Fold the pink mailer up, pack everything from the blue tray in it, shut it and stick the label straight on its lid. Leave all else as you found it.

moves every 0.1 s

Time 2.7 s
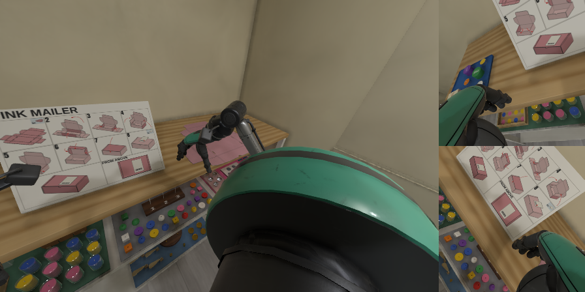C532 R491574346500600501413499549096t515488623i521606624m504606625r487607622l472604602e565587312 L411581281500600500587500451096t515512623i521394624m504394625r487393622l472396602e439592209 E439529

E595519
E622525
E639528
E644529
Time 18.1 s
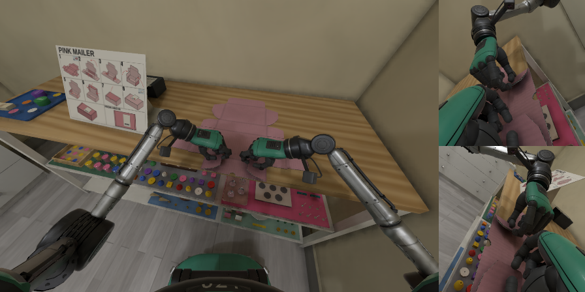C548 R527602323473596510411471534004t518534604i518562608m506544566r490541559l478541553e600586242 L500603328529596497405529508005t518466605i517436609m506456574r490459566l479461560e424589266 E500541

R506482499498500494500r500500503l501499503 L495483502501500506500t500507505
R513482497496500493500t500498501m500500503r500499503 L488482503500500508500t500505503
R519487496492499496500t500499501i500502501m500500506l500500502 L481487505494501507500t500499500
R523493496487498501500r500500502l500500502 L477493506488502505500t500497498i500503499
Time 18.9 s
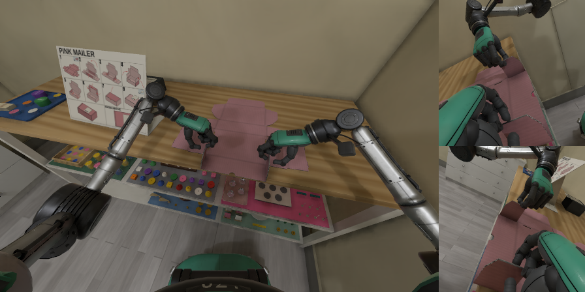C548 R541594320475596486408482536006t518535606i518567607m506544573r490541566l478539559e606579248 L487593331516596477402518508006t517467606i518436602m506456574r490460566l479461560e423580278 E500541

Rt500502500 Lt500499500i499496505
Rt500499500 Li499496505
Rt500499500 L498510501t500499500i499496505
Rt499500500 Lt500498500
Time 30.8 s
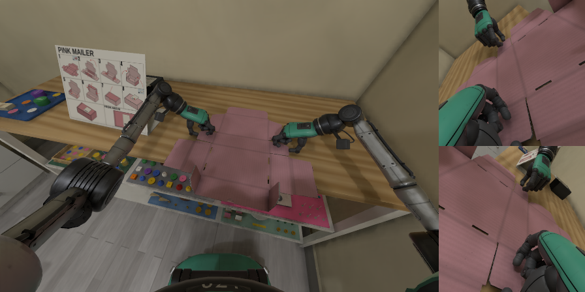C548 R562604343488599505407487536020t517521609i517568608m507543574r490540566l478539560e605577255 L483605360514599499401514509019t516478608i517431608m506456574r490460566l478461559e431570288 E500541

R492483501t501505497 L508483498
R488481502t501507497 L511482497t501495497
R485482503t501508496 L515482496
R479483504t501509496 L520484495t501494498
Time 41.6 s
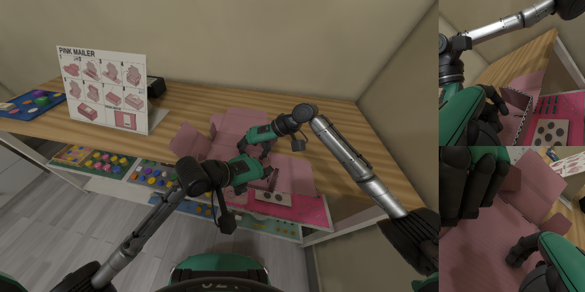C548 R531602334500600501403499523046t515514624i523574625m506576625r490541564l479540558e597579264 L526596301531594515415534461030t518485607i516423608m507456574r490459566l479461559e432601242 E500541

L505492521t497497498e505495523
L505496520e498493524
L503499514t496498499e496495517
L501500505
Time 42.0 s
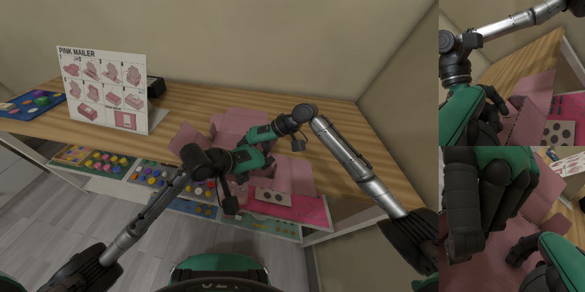C548 R530602333500600501403499523046t515514624i523574625m506576625r490541564l479540558e597579264 L528594307531594514414534461028t517483607i516423608m507456574r490459566l479461559e432599250 E500541

L499502494
L496505484
L494510479
R500509501 L494514478
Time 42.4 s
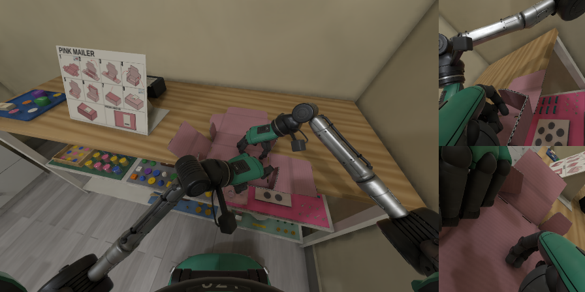C548 R530602333500600501403499523046t515514624i523574625m506576625r490541564l479540558e597579264 L526597299531594515415534461028t514482606i516423608m507456574r490459566l479461559e429600245 E500541

R500495505 L496514484
R500480511499501503500t500504500i500501500m500499500l500499501 L498511492t501500500
R504474523498501507500t500508500i500497500m500496500l500499500 L499506497t502501500
R508481532497501510500t500512499i500494500m500493499r500500497l500500498
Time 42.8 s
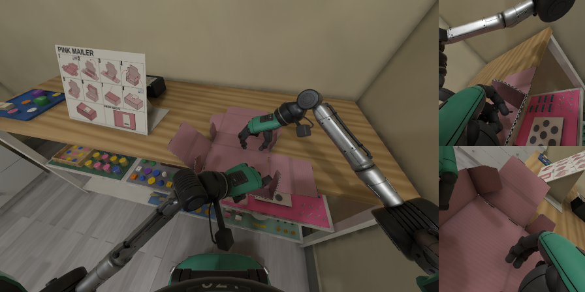C548 R531595340493600498403494524039t515521624i523574625m506574625r490541564l479539558e595577268 L525600295531594514414534461028t515482606i516423608m507456574r490459566l479461559e426600239 E500541

R511490537496501513500t500501500i500500501m500500501r500499502l500500501
R513496540495501514500t500505500i500497500m500498500r500500501l500500501 Lt501501500
R513499541495501514500t500495501i500501500m500501501 L500501500
R512502540495502513500t500498501i500499500r500500501l500500501
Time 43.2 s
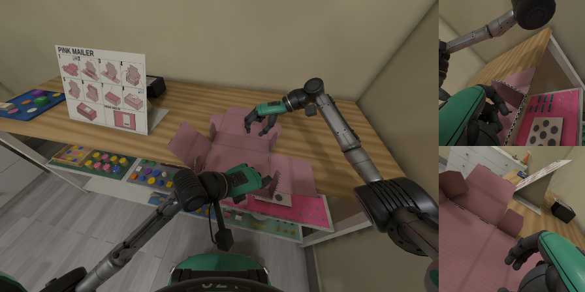C548 R536593357472596490407475527034t515523624i523572625m506572625r490541565l479539559e587573278 L525601295531594514414534461028t516483607i516423608m507456574r490459566l479461559e425600239 E500541

R511510537497502510500
R508518531498501506500
R504518517499500503500
R501513505
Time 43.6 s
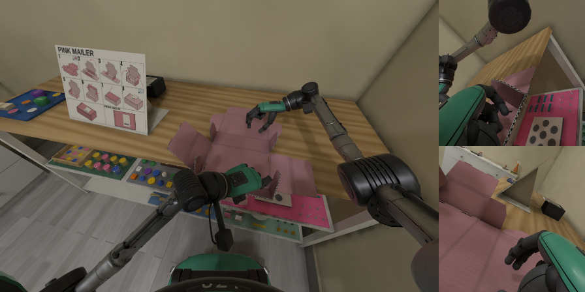C548 R539599367463592487410468529036t515521625i523572625m506573625r491540566l479539559e579565287 L525601295531594514414534461029t516483607i516423608m507456574r490459566l479461559e425600238 E500541

R501510500
R501510499
Rt499498500
R499509500
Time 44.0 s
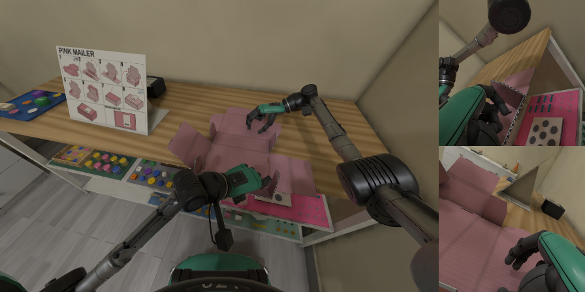C548 R539600368464592489410468529033t516524624i523572625m506573625r491540566l479539559e578566288 L525601295531594514414534461029t516483607i516423608m507456574r490459566l479461559e425600239 E500541

Rt499495500
R498508499500500500500
Rt497494501
R499508499
Rt497494502
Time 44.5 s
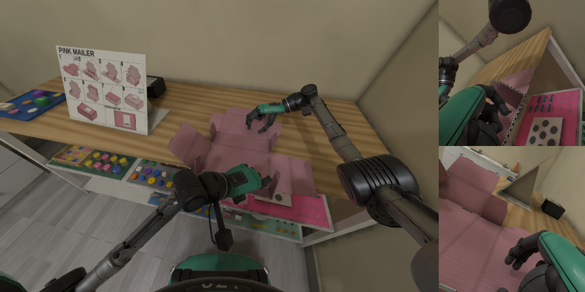C548 R539600368464593489410468528034t516524624i523572625m506573625r491540566l479539559e579566288 L525601295531594514414534461029t516483607i516423608m507456574r490459566l479461559e425600239 E500541

Rt497493502
L500500502
Rt497492501 L500500503
hold
Rt497491501
hold
Rt496491501
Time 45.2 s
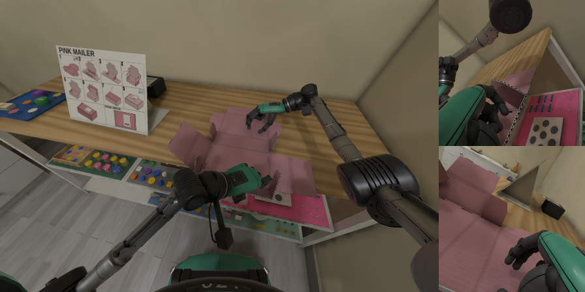C548 R539600368464593489410468528035t516523624i523572625m506573625r491540566l479539559e579566288 L525601296531594514414534461029t516483607i516423608m507456574r490459566l479461559e425600240 E500541

L501494505
Rt496490501 L502482512499499500500
L503474517499498501500
Rt496490501 L504472519499498501500
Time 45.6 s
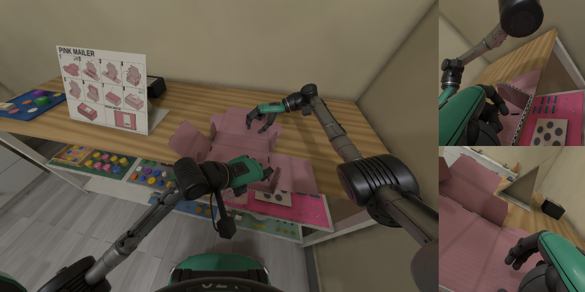C548 R539600368464593489410468528035t515523624i523572625m506573625r491540566l479539559e579566288 L525594300530594514415533460029t517483607i516423608m507456574r490459566l479461559e429600246 E500541

L505470521499497501500t499500500e515492533
Rt496489501 L505465524499496501500e511485544
L506463528499495501500e505476553
L508466532499495502500t498500500e500468556
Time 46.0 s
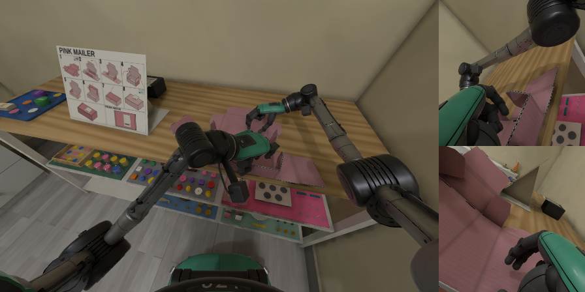C548 R539600368464593489410468528035t515522624i523572625m506573625r491540566l479539559e579566288 L527579309528595515417531454029t517484607i516423608m507456574r490459566l479461559e434593264 E500541

Rt496489500 L508469535499495502500e499463552
Rt496489500 L509473538499495501500t498499500e500462544
L509478541499495501500e502464536
Rt496488501 L510482543499495501500e501462531
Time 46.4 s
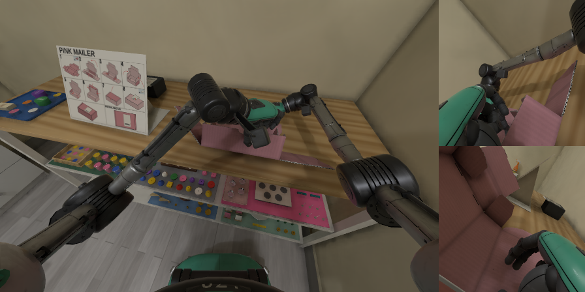C548 R539600368464593489410468528036t515522624i523572625m506573625r491540566l479539559e579566288 L531567325524596515420528447030t517484607i516423608m507456574r490459566l479461559e435577284 E500541

L510488544499494501500t497498499e500461528
L510492545499494501500e506469521
L510497545499495501500
L510500545500495501500
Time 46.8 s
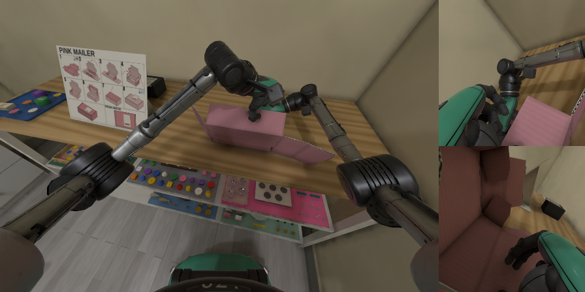C548 R539600368464593489410468528036t515522624i523572625m506573625r491540566l479539559e579566288 L535563343520597515424525440028t515483606i516423608m507456574r490459566l479461559e438563294 E500541

R507500501499501500500 L509504540500495501500
R517483502499501499500 L507507531500496500500
R527469500500502499500t498491501 L505507520500497500500
R534464496500504498500t502505500 L503504509t501501501
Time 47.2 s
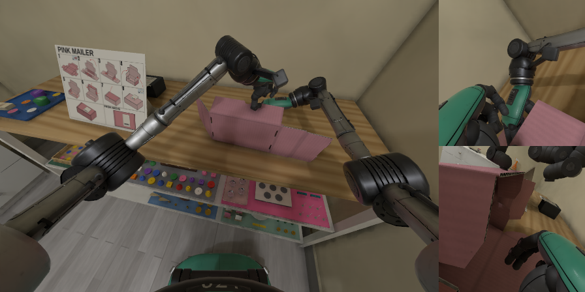C548 R545593368465593489410470530047t511511625i523572625m506573625r491540566l479539559e582564286 L538565356518597515427523436027t514482606i516423608m507456574r490459566l479461559e445559295 E500541

R538467493500505497500t503509500 L501504502
R538468494500505496500t503509499 L500506500t502502501
R537469494500506496500 L500508500
R536468492500506495500 L501509501
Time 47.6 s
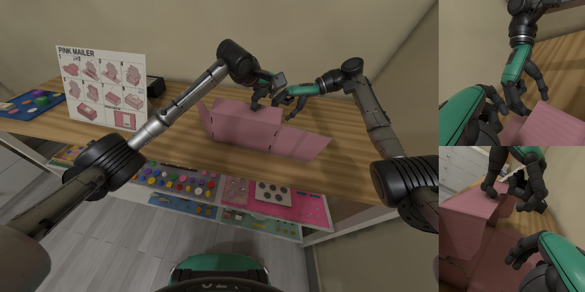C548 R562579365469595493411474538038t514520625i523572625m506573625r491540566l479539559e592560284 L538566357517597516427524435028t515483607i516423608m507456574r490459566l479461559e445559295 E500541

R534467487500507493500t501500500i500502500m500501500 L501509500t501502500
R530466481500509491500 L501508499
R525469474500511490500t500498500i500502500m500502500 L500507499
R520472468501511490500e530497470
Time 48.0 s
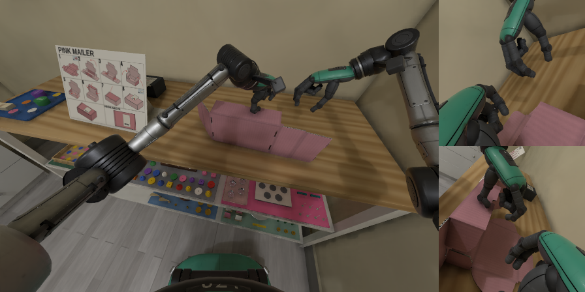C548 R575564357481598497414485550039t515520625i523574625m506574625r491540566l479539559e603558276 L538568358517597516427524436029t515484607i516423608m507456574r490459566l479461559e445560295 E500541

R514480461501511493500i500501500 L500505497t502501500
R507490455501511498500 L499506494
R502497451501511501500 L499507491
R500498449501511502500 L499507491
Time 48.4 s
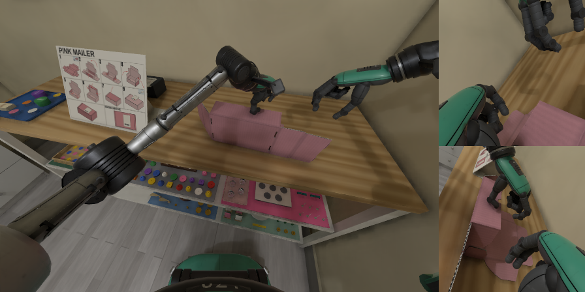C548 R579559338487599502423489563041t515518624i524575625m507575625r491540566l479539559e616560256 L538568356517597516427524436028t515482606i516423608m507456574r490459566l479461559e444561294 E500541

R501503451501511502500e508520450 L499508491
R504511454502511502500e492536454 L499509492t504503501
R509523461503512501500e482542454 L500510495t504504501
R514535471504512499500e475540454 Lt505505501
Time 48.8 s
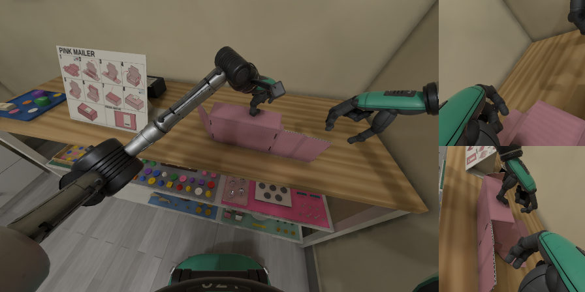C548 R580563319487599510435484575042t515518624i524575625m507575625r491540566l479539559e615573235 L537568354517597516427524436026t514481606i516423608m507456574r490459566l479461559e443562294 E500541

R514544483503509498500e473535459
R510548494501505498500 L501510499t505506501
R507549501498502498500 Lt505505501
R503503506499500500500m500501500 L503505507t503505501
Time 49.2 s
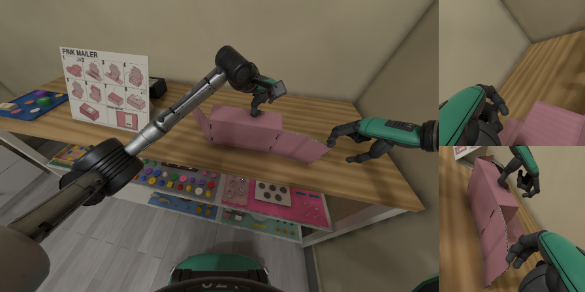C548 R584573315487597521442475578042t515518624i525575622m507575625r491540566l479539559e606584225 L537567354518597517427524436029t518484607i516423608m507456574r490459566l479461559e445562297 E500541

R505502511497500500500 L505506512
Ri499499502 Lt500502500
Ri500499500 Lt499501500
Lt499500500
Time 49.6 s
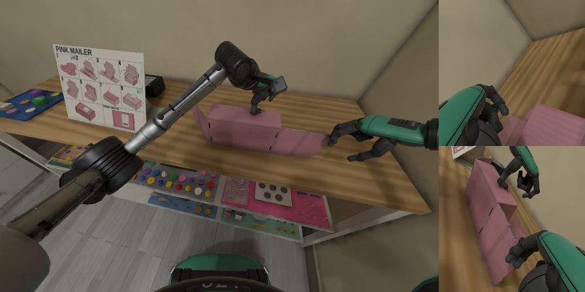C549 R583572314487597519442477578042t515518624i523575626m507575625r491540566l479539559e605583222 L537567353517597515427523435031t519486607i516423608m507456574r490459566l479461559e443561293 E500541

Ri500500499
Lt498499499
hold
Lt498499499
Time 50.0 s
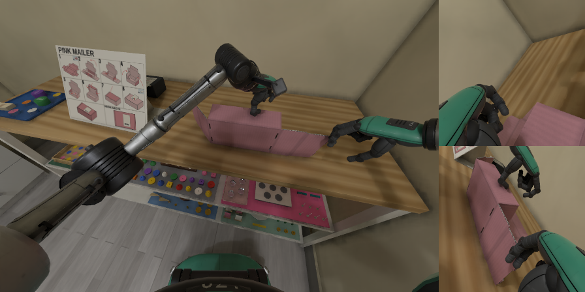C548 R584572314487597519442477578042t515518624i523575625m507576625r491540566l479539559e606583223 L537567353517597516427524435030t517484607i516423608m507456574r490459566l479461559e443562294 E500541

hold
R500500499 Lt498500500
R500502496 L500504500
R501504492 L501507503
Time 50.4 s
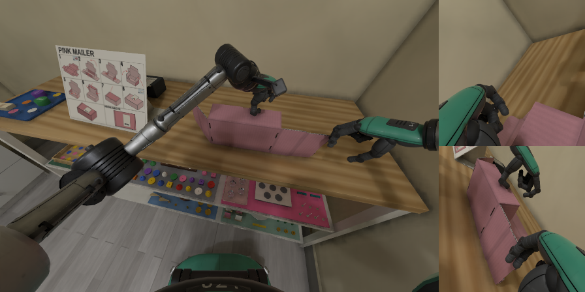C548 R584573314487597519442477578042t515518624i523575625m507576625r491540566l479539559e605583223 L537567354518597516428524435028t516483607i516423608m507456574r490459566l479461559e443562294 E500541

R499510491498500498500 L501508505t499501500
R498517492495499497500 L501508506
R498520497495499497500 L501509507
R500519502 L502509507t501503500
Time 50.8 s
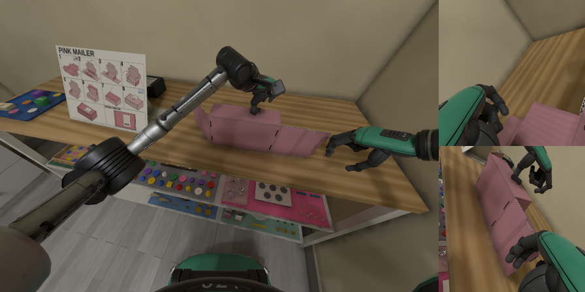C548 R583579311490599514441483579042t515518624i523575625m507576625r491540566l479539559e604584219 L538569356517597516427524435026t514481606i516423608m507456574r490459566l479461559e444561295 E500541

R501512503 L501508505t502504501
R500505502 Lt502505501
L500507499500500500500
Lt503506501
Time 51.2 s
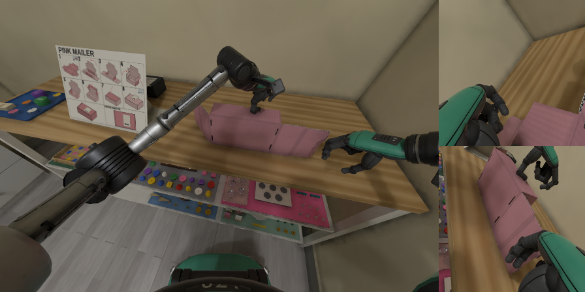C548 R583582311491599513441484579042t515518624i523575625m507576625r491540566l479539559e603584218 L538569358517597516427523436026t514481606i516423608m507456574r490459566l479461559e445561295 E500541

R500500501
R502500510 L500509499t503507500
R505501522 L499512499t503507500
R507501527500498500500 L499513499
